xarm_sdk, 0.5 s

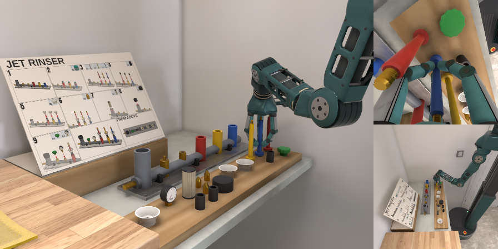R 487 -74 48, 0 0 -100, -79 62 0, 9, tips 0 -11 153, 11 6 153, -13 8 153. Base. Camera -339 673 382, 84 -48 -25, -50 -87 0
arm.set_servo_cartesian([487.4, -73.5, 48.3, 179.9, -0.3, -128.1])
arm.set_gripper_position(53)
arm.move_thumb(0.0, -10.9, 152.9)
arm.move_index(11.1, 6.4, 153.0)
arm.move_middle(-13.0, 7.5, 152.6)
base.move(0.0, 0.0, 0.0)

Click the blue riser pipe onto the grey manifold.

arm.set_servo_cartesian([487.4, -73.5, 57.4, 179.9, -0.3, -128.1])
arm.set_gripper_position(232)
arm.move_thumb(0.0, 22.2, 127.1)
arm.move_index(-29.0, -16.4, 111.9)
arm.move_middle(26.6, -15.3, 113.5)
base.move(0.1, 0.0, 0.0)
